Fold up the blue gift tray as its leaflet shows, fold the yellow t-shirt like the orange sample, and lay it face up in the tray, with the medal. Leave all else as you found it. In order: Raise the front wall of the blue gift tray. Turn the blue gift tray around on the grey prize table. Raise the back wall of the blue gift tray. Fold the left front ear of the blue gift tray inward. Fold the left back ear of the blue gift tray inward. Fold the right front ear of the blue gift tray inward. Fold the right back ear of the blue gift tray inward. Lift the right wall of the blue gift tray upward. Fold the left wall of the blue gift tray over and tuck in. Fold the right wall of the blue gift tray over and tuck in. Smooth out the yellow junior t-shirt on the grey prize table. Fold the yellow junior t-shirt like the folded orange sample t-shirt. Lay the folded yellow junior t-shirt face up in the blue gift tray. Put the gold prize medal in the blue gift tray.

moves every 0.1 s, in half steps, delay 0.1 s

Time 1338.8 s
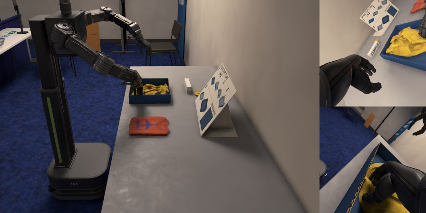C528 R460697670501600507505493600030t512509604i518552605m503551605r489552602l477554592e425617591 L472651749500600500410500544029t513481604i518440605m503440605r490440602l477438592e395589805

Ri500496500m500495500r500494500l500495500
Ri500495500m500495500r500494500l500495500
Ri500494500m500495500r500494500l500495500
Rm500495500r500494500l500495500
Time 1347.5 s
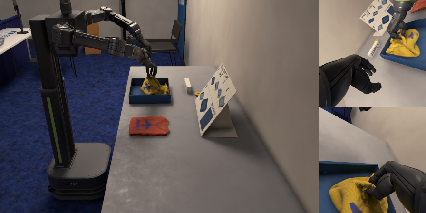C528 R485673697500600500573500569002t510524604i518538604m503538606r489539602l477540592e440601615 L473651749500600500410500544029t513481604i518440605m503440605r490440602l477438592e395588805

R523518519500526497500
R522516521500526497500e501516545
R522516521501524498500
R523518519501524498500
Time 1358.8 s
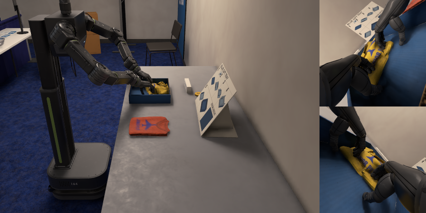C528 R479696676525596513584472546045t513511604i518568605m503568605r489568602l477570592e418632596 L475696705521597490412523542042t512487604i518433605m503433605r490433602l476431592e415624779

Ri500499501
Lt500501500
Rt500501501
hold
Rt500504500i500497499m500497500r500497500l500497500 Lt501497500i500503500m500502500r500503500l500502500
R501506498t500505500i500494499m500495500r500495500l500495500 L500504500t500495500i500505500m500505500r500505500l500504500
Rm500495500r500495500l500495500 Ll500504500
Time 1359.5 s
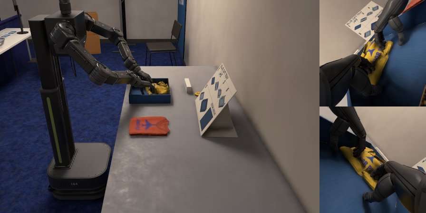C528 R479696676524596513585473546042t512511605i518565605m503566605r489567602l477568592e419632596 L475696705520597490412523542040t512487604i518435605m503434605r490435602l476432592e415624779

R503506500t500505500i500496500m500495500r500495500l500495500 L503504500i500505500m500505500r500505500l500504500
R503508500t500505500i500496500m500495500r500495500l500495500 Lt500496500i500505500m500505500r500505500l500504500
Ri500496500m500495500r500495500l500495500 L501504498i500505500r500505500l500504500
R503508500t500505500i500496500m500495500r500495500l500495500 Lt500496500i500505500m500505500r500505500l500505500
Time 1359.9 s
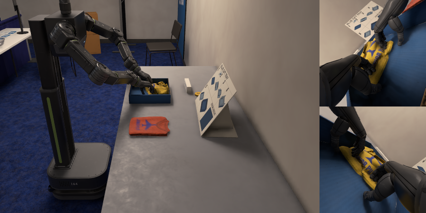C528 R480696676524596513584473546034t512514605i518560605m503561605r489561602l477562592e419632597 L476697705520597490412523542032t512483604i518439605m503439605r490440602l476437592e415624778

Rt500505500i500496500m500495500r500495500l500495500 L500506500t500496500i500505500m500505500r500505500l500505500
R503508500t500505500i500496500m500495500r500495500l500495500 Li500506500m500505500r500505500l501505500
R503508500t500505500i500496500m500495500r500495500l500495500 L502506501t501496500i500506500m500505500r500505500l501506500
R502508501t500505500i500496500m500495500r500495500l500495500 Lt500496500i500507500m500505500r500505500l500506500
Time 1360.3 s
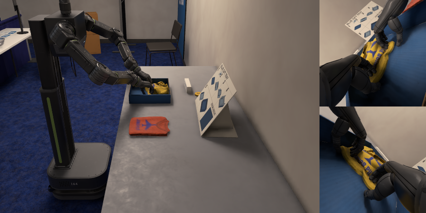C528 R480696676524596513585473546025t513517605i518555605m504555605r489555602l477556592e419632597 L476697705521597490412523542024t512480604i518444606m503444605r490445602l477443592e416624778

R503510503t500506500i500496500m500495500r500494500l500495500 L500506500t500496500i500507499m500506499r500505500l500505500
Rt500506500i500496500m500495500r500494500l500495500 L500508500t500495500i500508499m500506499r500506500l500506500
R502510501t500506500i500496500m500495500r500494500l500495500 Lt500495500i499509499m500506500r500506500l500506500
R502510501t500505500i500495500m500495500r500494500l500495500 L499508502t500495500i499503499m500506500r500506500l500506500
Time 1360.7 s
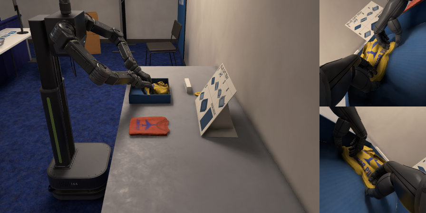C528 R481697677524596513584473546015t513523605i518551605m504549605r489548603l477550592e419632597 L476697704521597490412523542016t512477604i518448606m503448605r490451603l477450592e416624778

Rt500505500i500495500m500494500r500494499l500495500 Lt500494500m500501500r500506499l500506500
Rt500505500i500494500m500499500r500493499l500495500 L499510502t500493500r500507499l500506500
R498510499t500506500i500494500l500495500 Lt500492499r500506499e507498495
R498510499t500506500i500493499e503498503 Lt500492499
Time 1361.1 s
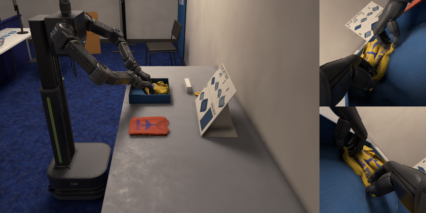C528 R481697677525596513584472546006t513528605i518547606m503546606r489542602l477544592e419633598 L477697704521597490412524542012t513473605i518449606m503449606r489458602l476458592e416624778

Rt500507500i500492498 Lt500491499
Rt500508499 Lt500490497i500506498m500503498r500496500l500497500
Rt500508499i500497499 Lt502476490i499514495m501508497r500497500l500495500
Rt501519493i498491496m500495498 Lt505464479i499522491m501512495l500496500
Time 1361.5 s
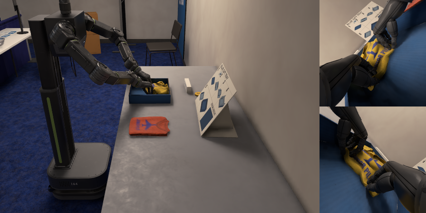C528 R481697677525596513584472546000t513531606i518541605m503547605r489540603l477540592e420632598 L477697704521597490412524542008t513469606i518448606m503448606r489460602l477460592e416624777

Rt504532483i497484492m501491496 Lt505463476i499524489m501513495
Rt506539474i497479488m501488494
Rt507534477 Lt505466477
Rm500492496
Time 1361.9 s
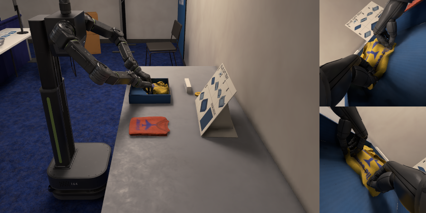C528 R481697677525596513584472546000t511543602i518538604m504543603r489540602l477540592e420632598 L477697704521597490412524542002t513464604i517449606m503451605r489457602l477456592e416623777

Rt507529480i497481489
Lt505466478
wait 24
R497494497503500497500t506525483i497484491m500494497r501500500l499501500
R495480496506500492500t503506496i500500499m500505501r499511502l497509502
R495474496510500488500t502480502i500520502m500516501r498522501l498522501
